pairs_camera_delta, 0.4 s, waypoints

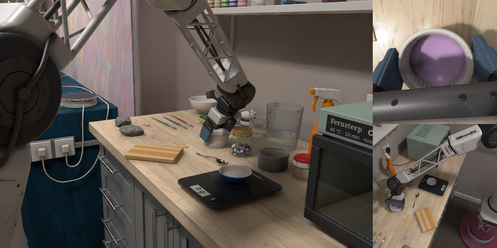R 98 33 1229, -31 76 57, 75 -18 64, 89. Camera 1319, 1 -96 -28

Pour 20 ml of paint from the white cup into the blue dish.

position x=+0 y=+0 z=+0 grip=-10
